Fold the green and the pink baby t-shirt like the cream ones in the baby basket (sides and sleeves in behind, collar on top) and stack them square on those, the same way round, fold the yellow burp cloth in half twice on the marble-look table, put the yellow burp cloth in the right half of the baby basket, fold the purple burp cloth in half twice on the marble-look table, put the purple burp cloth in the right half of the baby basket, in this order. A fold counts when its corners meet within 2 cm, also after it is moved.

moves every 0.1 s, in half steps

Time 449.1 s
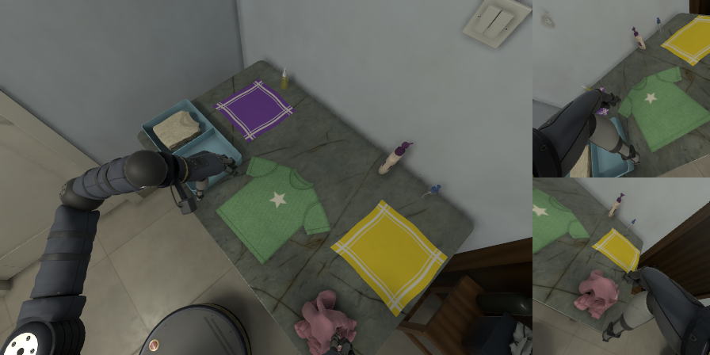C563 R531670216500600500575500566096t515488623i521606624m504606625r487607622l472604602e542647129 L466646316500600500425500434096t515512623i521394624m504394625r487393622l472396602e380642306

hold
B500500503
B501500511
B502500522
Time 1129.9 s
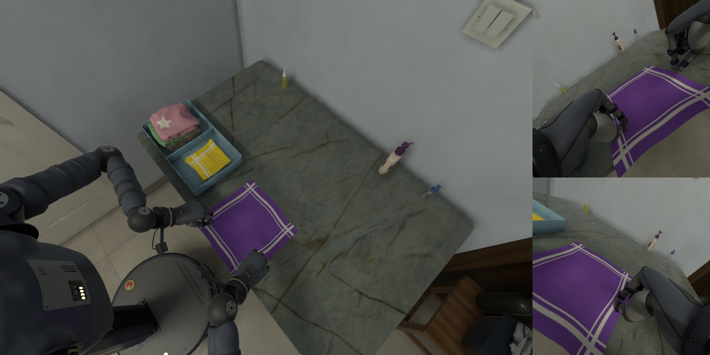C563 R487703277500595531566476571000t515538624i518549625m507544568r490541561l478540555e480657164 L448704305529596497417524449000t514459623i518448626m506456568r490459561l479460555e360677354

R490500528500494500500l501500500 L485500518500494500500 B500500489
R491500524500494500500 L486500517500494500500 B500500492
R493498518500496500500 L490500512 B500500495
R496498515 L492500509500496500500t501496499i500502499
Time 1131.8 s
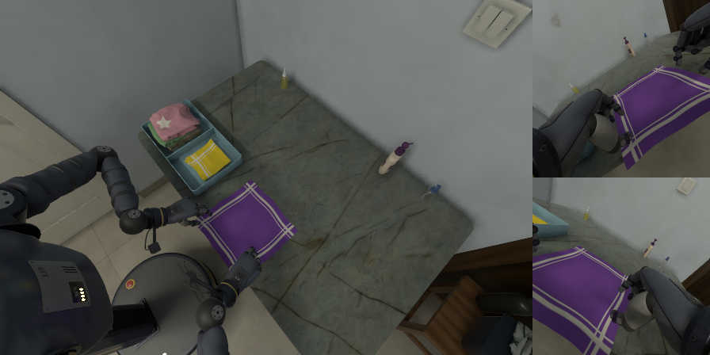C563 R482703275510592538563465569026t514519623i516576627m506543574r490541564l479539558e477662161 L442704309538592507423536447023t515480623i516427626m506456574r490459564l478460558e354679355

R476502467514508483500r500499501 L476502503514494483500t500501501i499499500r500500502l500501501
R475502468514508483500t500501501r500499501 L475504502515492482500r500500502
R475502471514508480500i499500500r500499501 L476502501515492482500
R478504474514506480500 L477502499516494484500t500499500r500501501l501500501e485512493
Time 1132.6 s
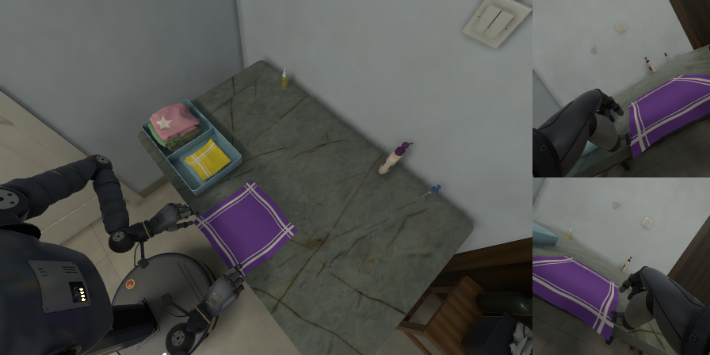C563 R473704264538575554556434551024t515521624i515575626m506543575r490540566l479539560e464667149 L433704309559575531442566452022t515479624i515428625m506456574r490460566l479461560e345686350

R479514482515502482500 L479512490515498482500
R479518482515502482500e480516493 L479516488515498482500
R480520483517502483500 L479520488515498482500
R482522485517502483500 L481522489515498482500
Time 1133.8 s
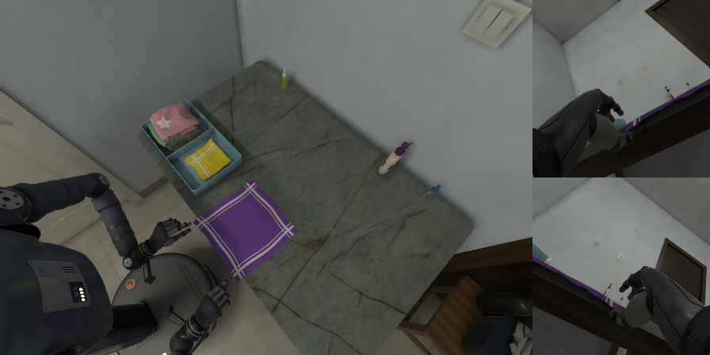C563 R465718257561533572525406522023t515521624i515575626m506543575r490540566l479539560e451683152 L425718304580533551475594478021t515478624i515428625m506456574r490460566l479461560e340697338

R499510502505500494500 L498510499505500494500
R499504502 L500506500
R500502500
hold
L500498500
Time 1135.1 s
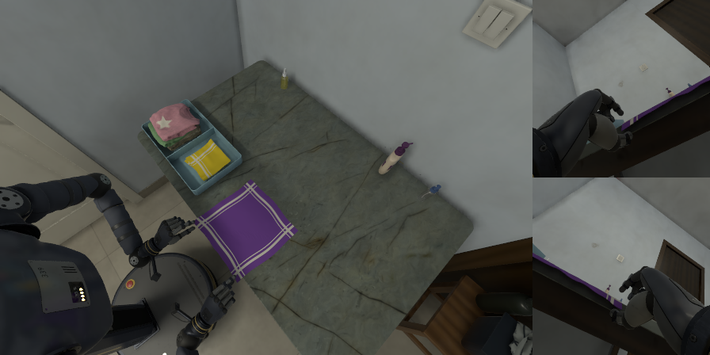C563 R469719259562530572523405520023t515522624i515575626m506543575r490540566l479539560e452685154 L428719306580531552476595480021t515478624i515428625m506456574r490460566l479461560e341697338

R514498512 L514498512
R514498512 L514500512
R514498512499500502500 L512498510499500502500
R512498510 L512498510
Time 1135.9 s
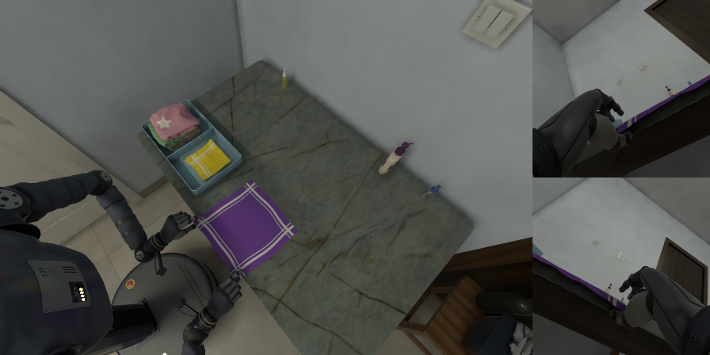C563 R474718263561532572524405521023t515522624i515575626m506543575r490540566l479539560e453686156 L433718310579533551475594479021t515478624i515428625m506456574r490460566l479461560e343696340

hold
hold
R498500499499500502500t500504500i500496500 Lt500496500i499503500
hold
R498498499499500502500t500504500i500495500 L498498499t500496500i500504500
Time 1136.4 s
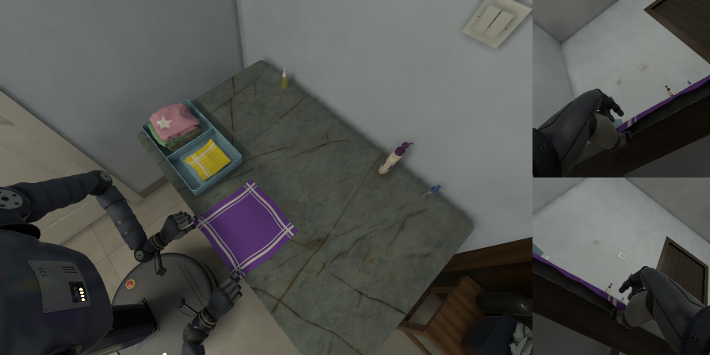C563 R474718263561533572525406522019t515524624i515573626m506543575r490540566l479539560e453685156 L433718310579533551475594479018t515476624i515430625m507456574r490460566l479461560e343696340

Rt500504500i500495500 L498498499499500502500t500496500i500504500
R498498499499500502500i500494500 Lt500496500i500504500
Rt500503500i500494500 L500498500t500496500i500504500
R497498500t500504500i500494500 L498498499498500499500t500496500i500504500
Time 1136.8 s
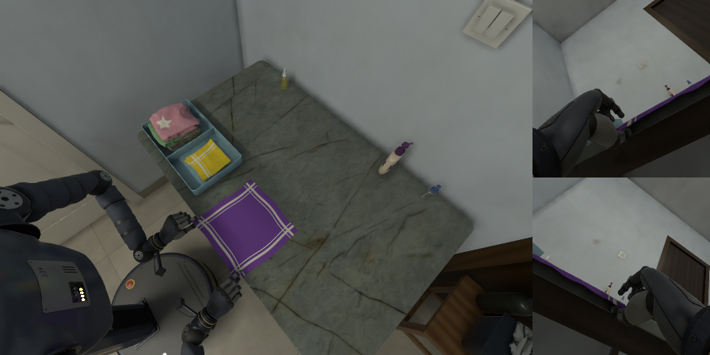C563 R474718263561534572526406523012t515528624i515566626m506543575r490540566l479539560e454685155 L433718310579534551474594478011t515471624i515434625m507456574r490460566l479461560e342696340

R497498500499500502500i500493499 L498498499497500500500t500496500i500504500
R498498499t500504500i501493499 Lt500496500i500504500
R500498497t500504500i501494500 Lt500496500i501504500
R498498499499500502500t500504500i501495500 L498498499t500496500i501504500
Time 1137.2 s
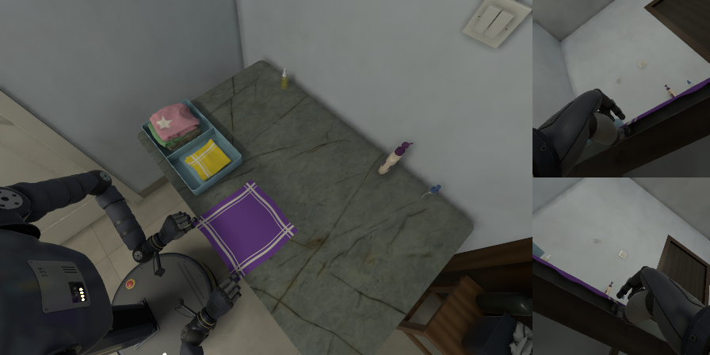C563 R473718263561535571527406523003t515533624i516558625m506543575r490540566l479539560e454684155 L433717310579534551474594477004t515466624i515439625m507456574r490460566l479461560e342696340

Rt500504500i500495500 L498498499499500502500t500496500i501504500
Rt500504500i500494500 Lt500496500i500504500
R500498500t499504500i500495500 Lt500496500i500504500
Rt500504500i501494499 Lt500496500i500504500
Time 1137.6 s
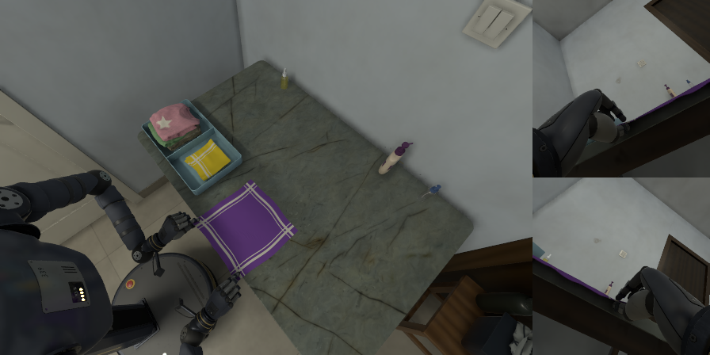C563 R473717263560536571527407524000t515537624i516553626m506543575r490540566l479539560e454684155 L432717310579535550473593476000t515462624i516443625m507456574r490460566l479461560e342696340

Rt500505500i501494498 Lt500496500i501505500
Rt500506500 Lt500495500i501505500
Rt500507500i500498500 Lt500494499i501506499
Rt500506498i500496499 Lt500493499i501507498
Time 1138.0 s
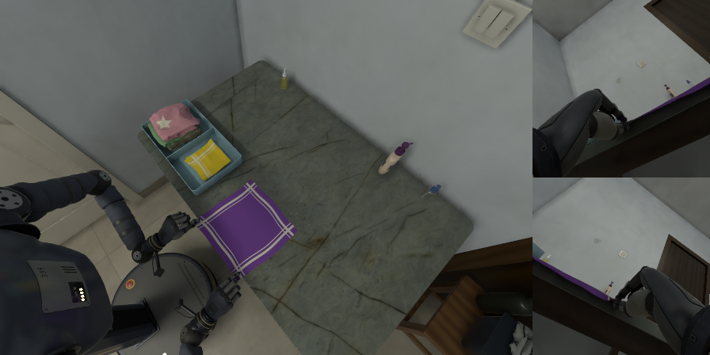C563 R473717263560536571527407524000t515539626i516553626m506543575r490540566l479539560e454684155 L432717310579535550473593476000t515461625i517446626m506456574r490460566l479461560e342696340

Rt501512495i502488496m501500498r500500498l500500499 Lt500494499i500504499
Rt502519493i503481493m501500497r500500497l501500497 Lt500490497i501510497m500500499r500500499l500500499
Rt502522492i504480492m500500497 Lt501484494i503517494m500500497r500500497l500500497
Rt502521492m500500497r500500497l501501497 Lt502479491i504522491
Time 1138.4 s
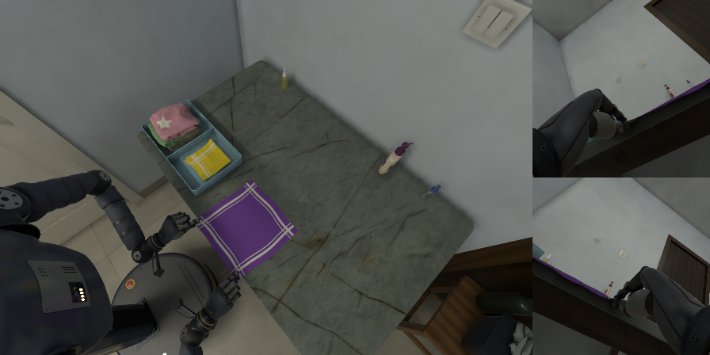C563 R473717263560536571527407524000t516540625i519551626m506544572r490540563l479539557e454684155 L432717310579535550473593476000t515460626i517446626m506456573r490460565l479461559e342696340

Rm500500497r500500497l501500497 Lm500500497r500500497l501500497
Rm500500497l500500498 Lm500500497r500500497l501499498
Rm500500497r500500497l500500498 Lm500500497l501499498
R500498500499502502500m500500497l500500498 L500498503m500500497r500500497l500500498
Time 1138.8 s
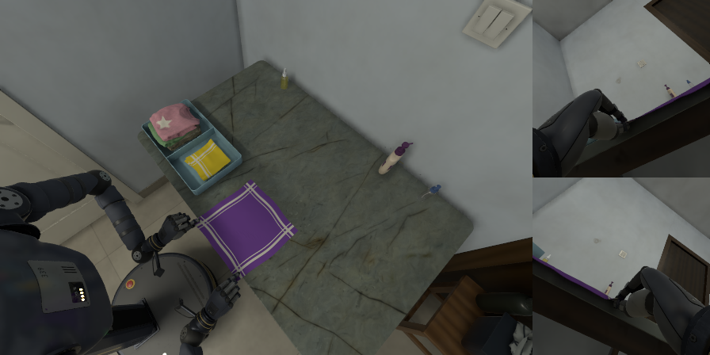C563 R473717263560536571527407524000t515540625i517551626m506544568r490540560l479539554e454684155 L432717310579535550473593476000t515460625i517447626m507456569r491460561l479460555e342696340

R500492500497502503500m500500497r500501497l500501498 L500492503497500503500m500500497r500500497l500500498
R500484500495500506500m500500497l500501498 L502484501495500506500m500500497l500500498
R502478501494500508500m500500497 L503478503494500508500m500500497r499499497l500499498e501488514
R504474501491500511500m500501498r499501499l500501499 L505474504491500511500m500500497l500499498e500486518
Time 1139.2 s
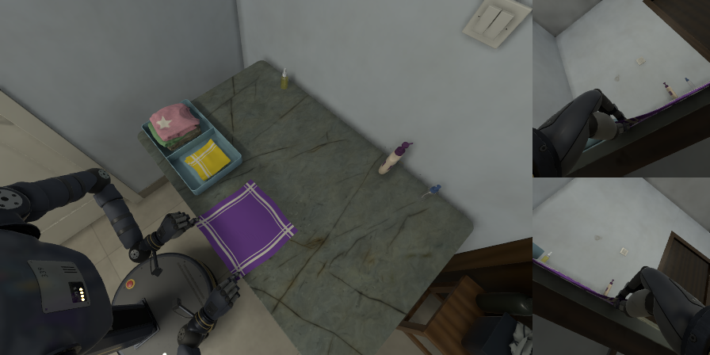C563 R473714263559541570531409527000t515540625i517551626m506544564r490541557l479540552e454682153 L432714310577540549470591473000t515461625i517447626m507456566r490460558l479460553e341694342

R509470505488500514500m500501498 L508470506488500514500e497486519
R511466509488500514500m500501499r500501499l500501499 L509468508488500514500t501484494i503515494m500499498r500499499l500499499e499486517
R511466512488500514500r500501499 L511468509488500514500t501488496i502511496r500498499e501484517
R512468510488500514500 L512468510487500515500t500488496e504484517
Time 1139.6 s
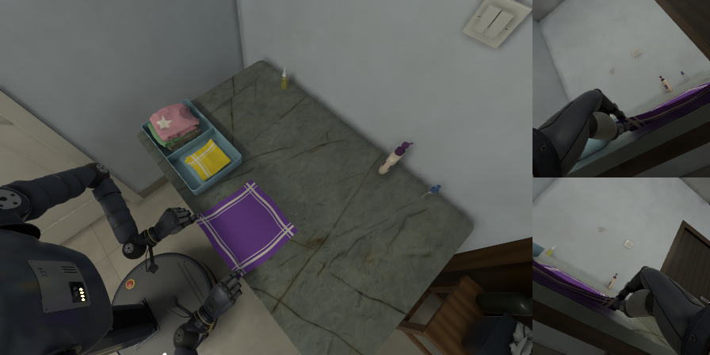C563 R475708264554553565540415535000t514540625i517552626m506545563r490542556l478541551e458676151 L434708312572552545460585465000t517460625i519446626m507455563r490458556l478458551e341691345

R512470510488500514500r500501499 L514468512487500515500
R514470512487500515500 L514470512488500514500m500500501
R514472512487500515500 L514472512488500514500
R517472511488500514500 L514474512488500514500
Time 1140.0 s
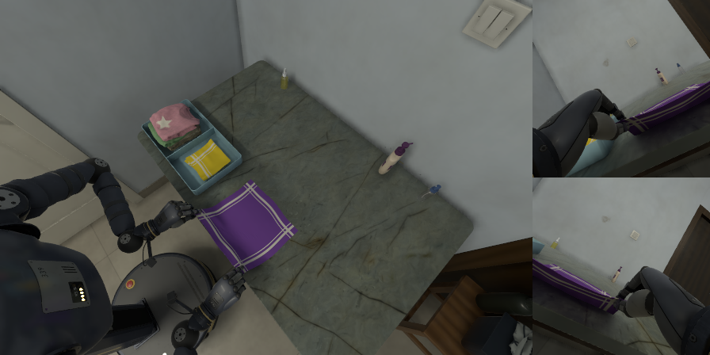C563 R478702267548565560550424542000t514540625i517551626m506545563r490543556l478542551e462672151 L437702314566564539451576457000t516460625i517446626m507455563r490458556l478458551e343688349

R517476511488500514500 L515476513487500512500
R515478513487500515500 L515478513486500514500
R515480513486500514500 L515478513487500515500
R515480513486500514500 L517480514488500514500e523482517
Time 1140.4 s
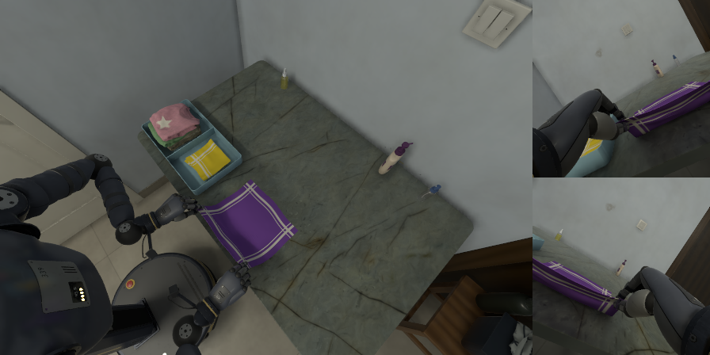C563 R481697269540575553557435550000t514540625i517551626m506545563r490543556l478542551e467668153 L440697317558575532443566450000t516460625i517446626m507455564r490458556l478458551e346685351

R517482514487500515500 L517482514488500514500
R517482514488500514500 L517482514487500515500
R517484514488500514500 L517482514487500515500
R517486514487500515500 L517484514488500514500
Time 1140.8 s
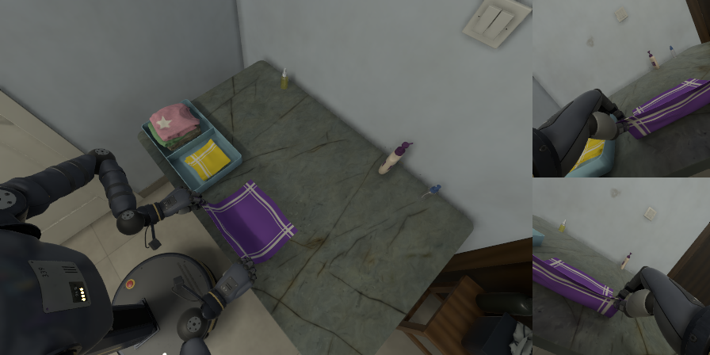C563 R485694272531583545564446555000t514540625i517552626m506545563r490543556l478542551e472666157 L444693320549584524437554445000t516460625i517446626m507455564r490458556l478458551e351681354

R517486514487500515500 L517488514488500514500
R518488515487500515500 L518490515487500515500
R518490515487500515500e524486528 L520490517487500515500
R520492517488500514500e522486529 L520490517488500514500
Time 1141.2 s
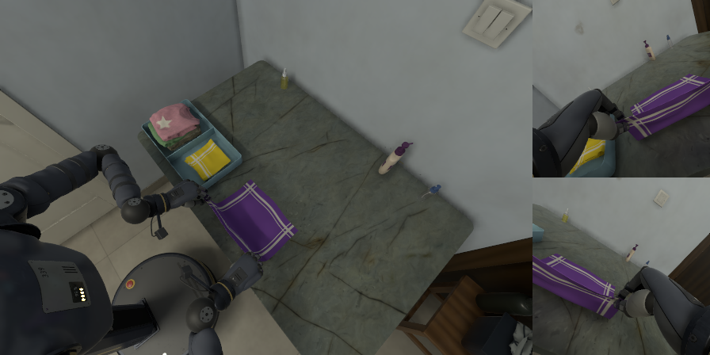C563 R488691275521591537569460560000t514540625i517552626m506545563r490543556l478542551e477664163 L447691323539591516431541440000t516460625i517446626m507455564r490458556l478458551e355678356

R520492517488500514500 L520490517487500512500
R520492517487500515500 L520492517487500515500
R521490518487500515500 L521492518487500515500
R524492518487500515500 L523492519488500514500e522478508
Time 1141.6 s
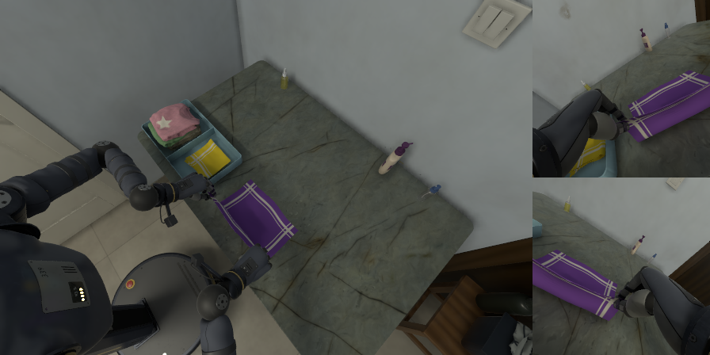C563 R493690279511595528573473563000t514540625i517552626m506545563r490543556l478542551e481662170 L452690326529595507427527437000t515460625i517446626m507455564r490458556l478458551e360674357

R524494518488500514500 L523492519487500512500
R523494519488500514500 L523494519487500512500
R523496519487502512500 L523496519488500514500
R524498521487500512500 L524498521488500514500
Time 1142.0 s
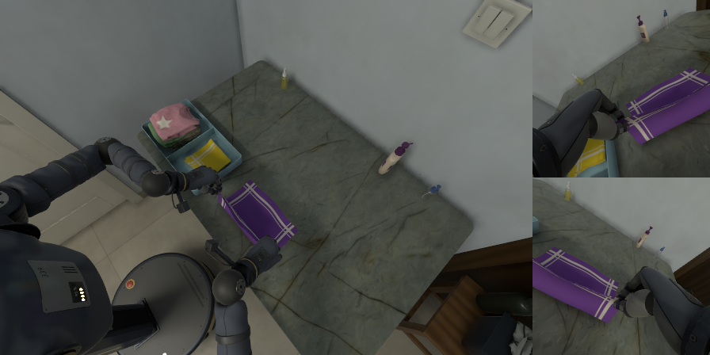C563 R498689283500598518575488565000t514540625i517552626m506545563r490543556l478542551e485661178 L457689330519598498425513435000t515460625i517446626m507455564r490458556l478458551e365670358

R524500521487500515500 L524500521487500515500
R526502519487500515500 L526502519487500515500
R526506519488500514500 L524506521488500514500
R524508521488500514500 L524508521488500514500
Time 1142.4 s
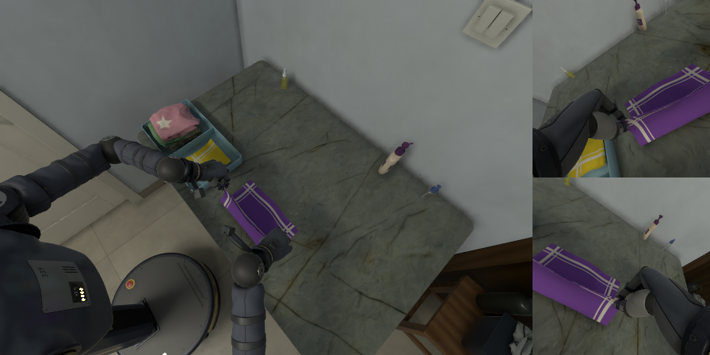C563 R503689287489599509575503566000t514540625i517552626m506545563r490543556l478542551e488660187 L462689334507599488425498434000t515460625i517446626m507455564r490458556l478458551e370668357

R524508521488500514500 L526508522488500514500
R524510521487500512500 L524510521490500512500
R523510519488500511500 L521510518490500512500
R518510515492500509500 L518510515492500509500
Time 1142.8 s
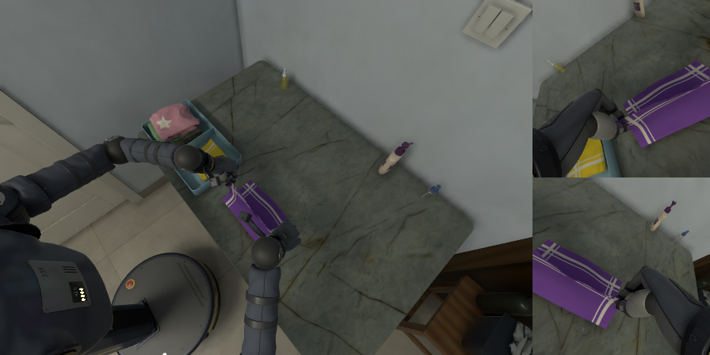C563 R508692291479598499574517565000t514540625i517552626m506545563r490543556l478542551e489659197 L467692338497598479425484435000t515460625i517446626m507455564r490458556l478458551e376666356

R514506509495502506500 L514506512495500506500
R508504506497500503500 L508502506
R503500503499500502500
hold
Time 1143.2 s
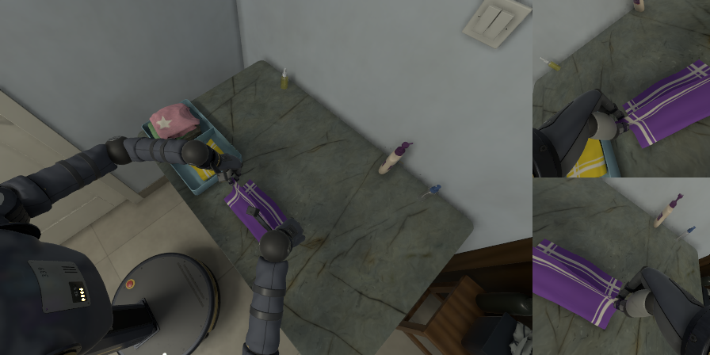C563 R510693292475597497574521564000t514540625i517552626m506545563r490543556l478542551e489659200 L469692340494597477426480436000t515460625i517446626m507455564r490458556l478458551e378665355

hold
L500502500499500502500
hold
hold
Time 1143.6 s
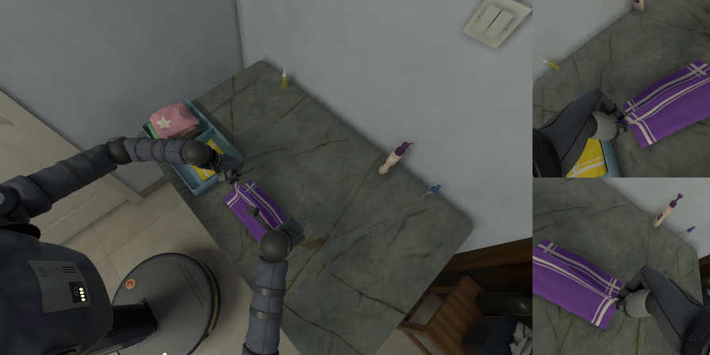C563 R510693292475597497574521564000t514540625i517552626m506545563r490543556l478542551e489659200 L469693340494597476426479436000t515460625i517446626m507455564r490458556l478458551e378665355

hold
hold
R502502501499500502500 L502502501
R505506504497500503500 L505504504497500503500
R509508508496500505500 L508508506495500506500
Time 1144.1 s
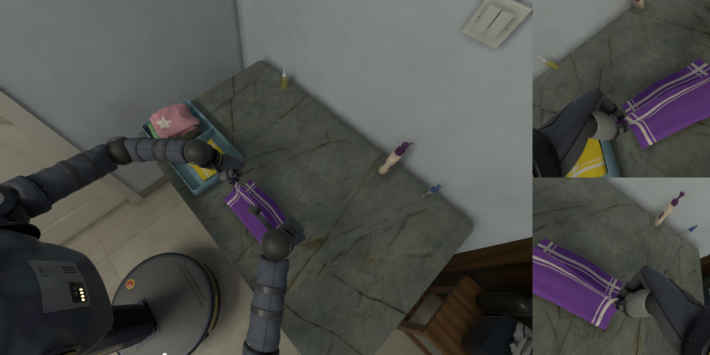C563 R510693293474596495574523564000t514540625i517551626m506545563r490543556l478542551e489659201 L469693340492596475426477436000t515460625i517446626m507455564r490458556l478458551e379665355

R512510510495500506500 L512510507493498505500
R515514510494500508500 L514512509492498506500
R515516510492500509500 L515514510492500509500
R514516512492500509500 L514516512492500509500
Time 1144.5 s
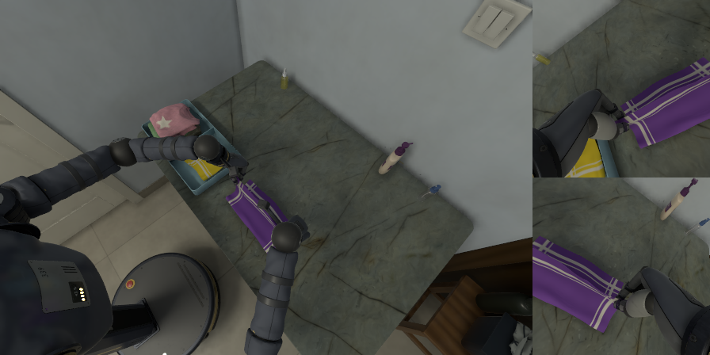C563 R513696295468594490572531562000t514540625i517551626m506545563r490543556l478542551e489658207 L472696342486594469429469437000t515460625i517446626m507455564r490458556l478458551e383664353

R514516512492500509500 L514516509492500509500
R514516512492500509500 L512516510494500508500
R512518510492500506500 L512516510494500508500
R511518509492500506500 L512518510492500509500
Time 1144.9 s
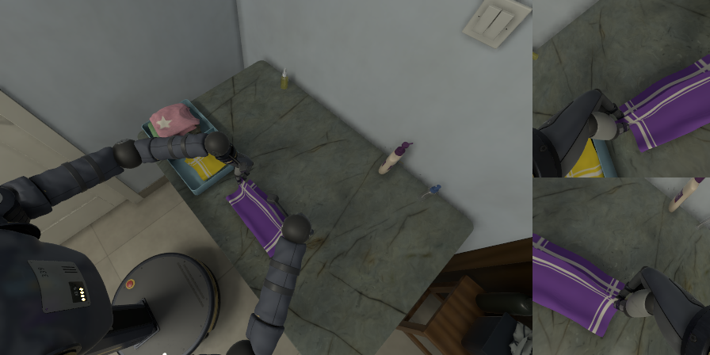C563 R516700297462591485569539560000t514540625i517551626m506545563r490543556l478542551e489658214 L475700344480591464431461439000t515460625i517446626m507455564r490458556l478458551e387663350

R511518509494500508500 L512518507494500508500
R512518507495500506500 L509518508495500506500
R509520508495500506500 L509520508495500506500
R508520509495500506500 L509520508495500506500
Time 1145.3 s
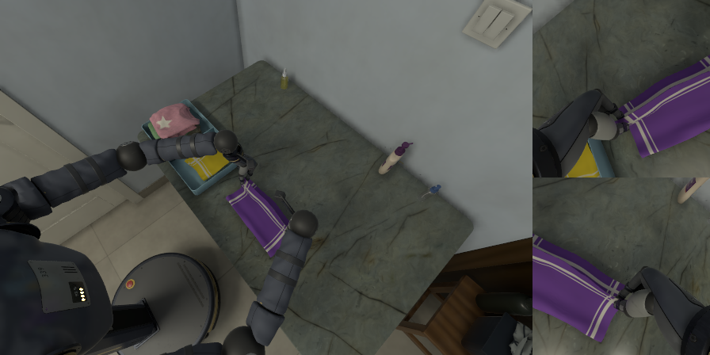C563 R518705299457588481567546558000t514540625i517551626m506545563r490543556l478542551e487657221 L477704346475588459433454441000t515460625i517446626m507455564r490458556l478458551e392661347

R509520508496500505500 L509520508496500505500
R509520508496500505500 L509520508496500505500
R508520506496500505500 L508520506496500505500
R508518506495500503500 L506518505496498505500
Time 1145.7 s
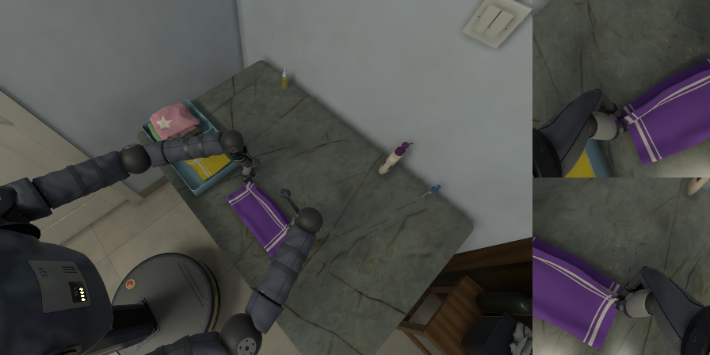C563 R520709300453585478565550557000t514540625i517551626m506545563r490543556l478542551e486656228 L479709348472585456435449443000t515460625i517446626m507455564r490458556l478458551e396660344

R506516505495500503500 L505518504496500505500
R503512503 L505514504
R502508501499500502500 L503508503499500502500
R500504500
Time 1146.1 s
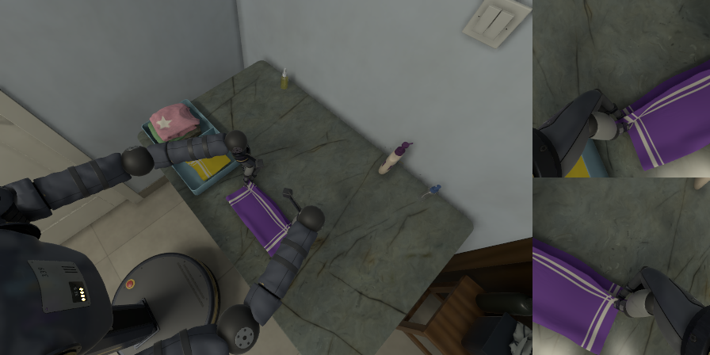C563 R520711301451584476564553556000t514540625i517551626m506545563r490543556l478542551e484656232 L479711348470584455436447444000t515460625i517446626m507455564r490458556l478458551e399659342

hold
R500500500 L499500502
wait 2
L500498500r500500501l500500501
R500498500t502511495i502490496m500500502r500499502l500499501 Lt500496498i500505498m500501502r500501502
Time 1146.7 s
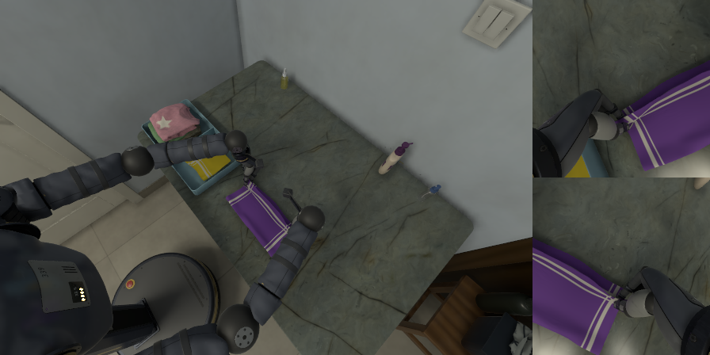C563 R521712301452584476564553556000t514540625i517551626m506545563r490543556l478542551e484656232 L479711348470584455436447444000t515460625i517446626m507455564r490458557l478458552e399659342

R502496501t501495499i500507500m500499506r500499504l501498505 L502498501t500508500i499492500m500500506r500501504l501502505
Rt501484500i498521501m500497509r500498508l501497506 L502496501t500516499i498484499m500502508r500502507l501503507
Rt501482500i498520499m500499509r500499505l501499507 Lt500518499i498482499m500501508r500500505l500501504
R500498500m500500505 Lt500511500i499488500m500501504r500500504l500500502
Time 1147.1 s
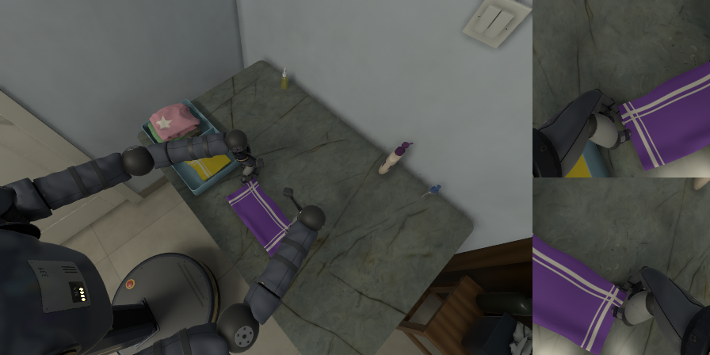C563 R521711301452584476564553556016t515525625i515570626m506543573r490541563l479539558e484655233 L480711348470584455436447444016t515475624i515431625m507457573r490459563l478460557e399659341

R500496500t500494500i500504499r500500502 L500498500502500501500i500496500m500500502r500500502l500500502
Rt500499500m500501501l500500501 L502496501r500500502
R500498500i500499501r500500502 Lr500500502
Ri500499500m500500501r500500502
hold
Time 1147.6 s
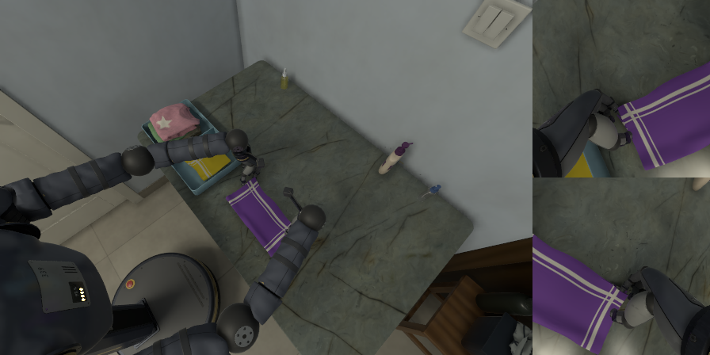C563 R521710301452584476564553556020t515522624i515571625m506544574r490541565l479539559e484655233 L480710349470584455437447444019t515477625i515429625m507457574r490459566l478461559e400658341

hold
R502498501
R503498503503500500500 L502498501503500497500
R506496505505500497500 L505496504504502495500
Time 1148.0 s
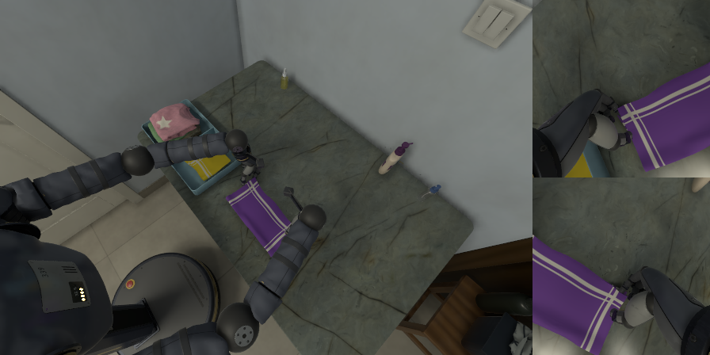C563 R521710302452585477564552556020t515523624i515571625m506543575r490541566l479539559e484655233 L480710349471585456436449443019t515477625i515429625m507457574r490459566l478461559e399658341

R506494505505500494500 L508494506504502493500
R508492506506500492500 L508490506504500493500
R508490506506500492500 L506490508506500492500
R508488506506500492500 L509488508508500491500
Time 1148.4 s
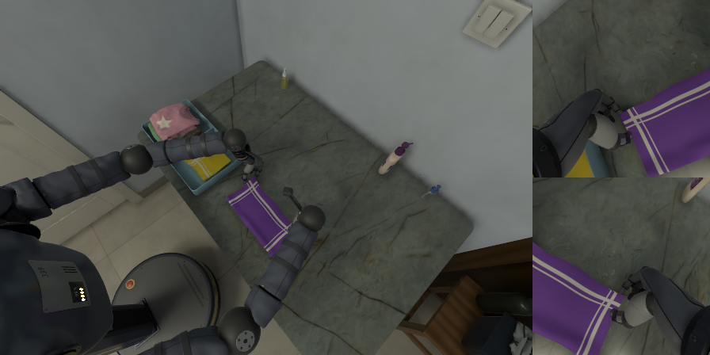C563 R523708304457588481567546559020t515523624i515571625m506543575r490541566l479539559e485655231 L482708351475588460432455442019t515477625i515429625m507457574r490459566l478461559e398658343

R508488506508500491500 L508488506509500489500e490498515
R508488506509500489500 L508488506509500489500
R508486506511500491500e508500478 L506486508509500489500
R506486505511500491500e509498474 L505486504509500489500
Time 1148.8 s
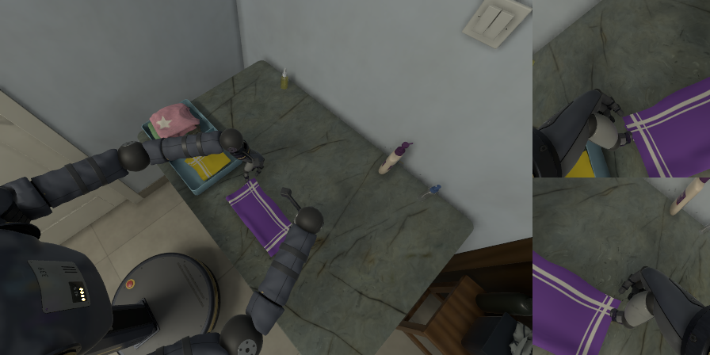C563 R525706305463592487570536562020t515523624i515571625m506543575r490541566l479539559e486656227 L484706352483593466429465439019t515477625i515429625m507457574r490459566l478461559e395659345

R505486504509500489500 L503486503509500489500
R502486501509500489500 L502486501509500489500
R497484500510500488500 L500486500509500489500
R497484497509500489500 L498486499509500489500
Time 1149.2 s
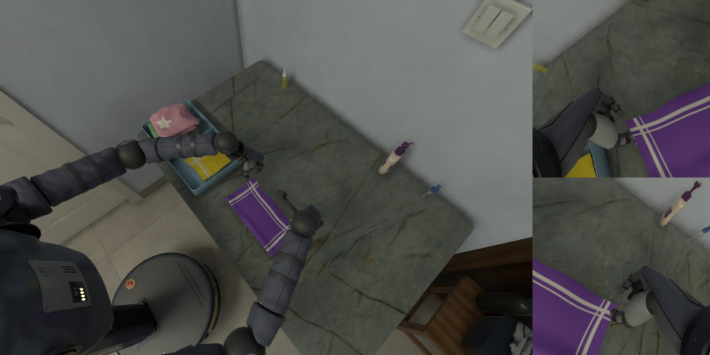C563 R526703306472596494573525564020t515523624i515571625m506543575r490541566l479539559e488656221 L485703353491596473427475437019t515477625i515429625m507457574r490459566l478461559e391660348

R497486497509500489500 L497484497509500489500
R497484497509500489500 L496484499509500489500
R495484496509500489500 L495484496509500489500
R495486496509500492500 L494484495508500491500
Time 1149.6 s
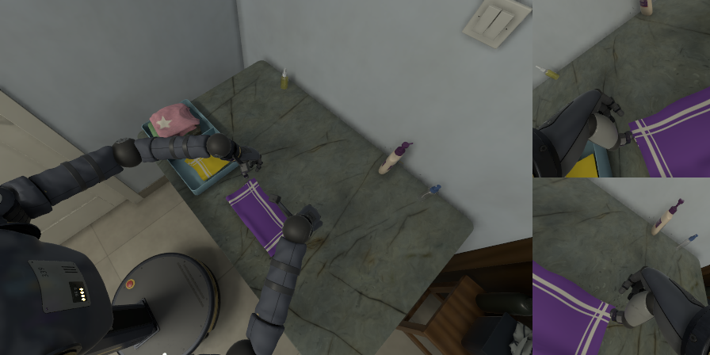C563 R525699305480598501574515565020t515523624i515571625m506543575r490541566l479539559e489658215 L484699352499598480425486435019t515477625i515429625m507457574r490459566l478461559e387662351

R497488495508500494500 L495488493506500492500
R495490496505500494500 L497492497505500494500
R497492497504500495500 L497494497504500495500
hold
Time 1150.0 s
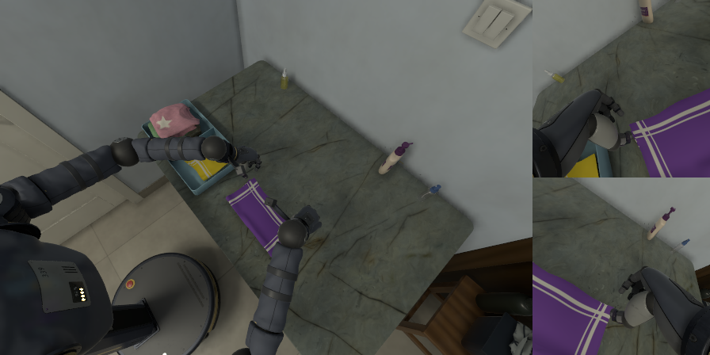C563 R525697305484599505575509566020t515523624i515571625m506543575r490541566l479539559e489659211 L484697352503599484425491435019t515477625i515429625m507457574r490459566l478461559e384663352

hold
hold
R494500498t500505500i500496500 L501498496500504500500t500494500i500504500
R487500497501502498500 L502498491500508500500
R481500495503506500500t500505500 L502498486498514499500t500494500i500504500
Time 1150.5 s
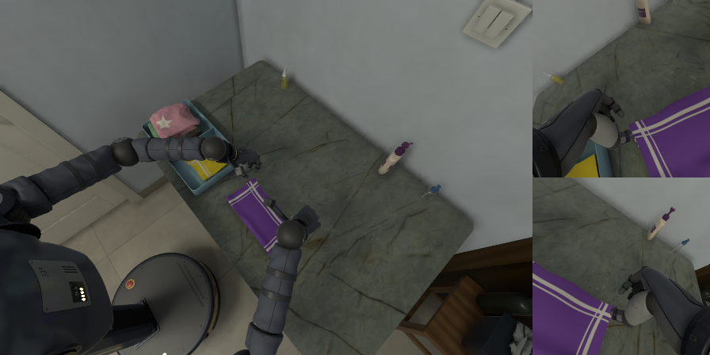C563 R524697305484599505575509565015t515526625i515568625m506543575r490541566l479539559e489659209 L484697351502599484423491437014t515473625i516432625m507457574r490459566l478461559e384663352

R477500493503508500500t500505500i500496500 L504500480497518497500t500495500i500505500
R472500492503508500500t500504500 L505502478497522497500t500495500
R470504493503508500500t500504500i500496500 L505504475500524497500t500495500i500505500
R470504493504510501500t500504500i500496500 L505504475498524496500t500495500i500505500
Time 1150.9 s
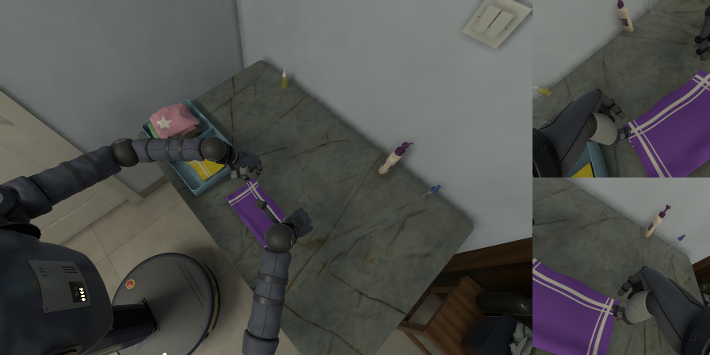C563 R518698303485598509579507561008t516531625i516565625m506543575r490541566l479539559e488661206 L485698346501598482414492450006t515467625i516437625m507457574r490459566l478461559e384664352

R470504493504510501500t500504500i500496500 L505504475497526497500t499495500i500505500
R472504492503508500500t499505500i500496500 L504504480497526497500t499495500i500505500
R474504494503510500500t499505500i500496500 L504506480497524497500t500494500i501505500
R477508493504510501500t499505500i500496500 L504506480497524497500t500494500i500505500
